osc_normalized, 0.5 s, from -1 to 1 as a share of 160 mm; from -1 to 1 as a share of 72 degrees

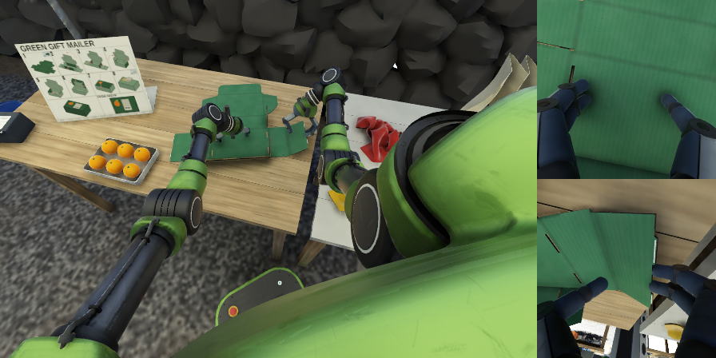R 572 -435 841, -14 27 -95, -46 -87 -18, 51, tips 0 -32 130, 12 38 132, -12 35 131. L 706 -200 822, 41 -9 -91, -31 -95 -4, 99, tips 0 58 146, 12 -58 146, -12 -58 146. Base. Head -29 60. Camera 87 -34 1545, 44 -24 -87, -48 -88 0

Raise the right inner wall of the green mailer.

[0.054, 0.122, 0.119, -0.008, -0.131, -0.004, 0.41, 0.000, 0.000, 0.000, 0.000, -0.018, 0.000, 0.000, -0.014, -0.001, 0.003, 0.003, -0.003, 0.000, 0.000, 0.000, -0.63, 0.000, 0.000, 0.000, 0.000, 0.000, 0.000, 0.000, 0.000, 0.000, 0.000, 0.002, 0.002, 0.000, 0.000]
